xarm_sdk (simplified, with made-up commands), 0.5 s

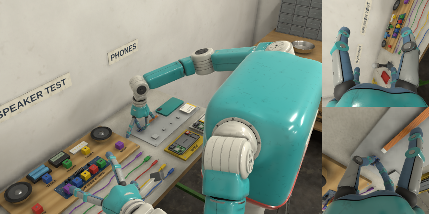R 536 -96 21, 2 0 -100, -99 12 -2, 7, tips 0 -11 123, 86 0 116, 0 10 122, -86 0 117. L 231 468 349, 87 -38 -30, -48 -80 -38, 126, tips 0 73 123, 73 0 123, 0 -73 123, -73 0 123. Base. Camera -139 823 902, 43 -70 -56, -86 -52 -2
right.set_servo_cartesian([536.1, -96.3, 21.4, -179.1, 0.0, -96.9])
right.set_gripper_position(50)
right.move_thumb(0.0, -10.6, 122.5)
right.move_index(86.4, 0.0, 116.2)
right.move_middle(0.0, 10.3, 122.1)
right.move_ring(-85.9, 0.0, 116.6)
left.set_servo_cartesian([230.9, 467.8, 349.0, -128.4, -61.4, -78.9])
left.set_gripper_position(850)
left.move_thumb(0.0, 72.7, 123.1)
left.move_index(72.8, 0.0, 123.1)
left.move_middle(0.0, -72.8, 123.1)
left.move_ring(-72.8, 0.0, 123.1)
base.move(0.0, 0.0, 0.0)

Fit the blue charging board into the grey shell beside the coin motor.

right.set_servo_cartesian([513.7, -103.1, 36.2, -179.2, -0.1, -103.4])
right.set_gripper_position(0)
right.move_thumb(0.0, -6.3, 120.7)
right.move_index(82.2, 0.0, 119.1)
right.move_middle(0.0, 4.6, 118.8)
right.move_ring(-79.4, 0.0, 119.9)
left.set_servo_cartesian([231.1, 467.7, 349.0, -128.3, -61.4, -78.9])
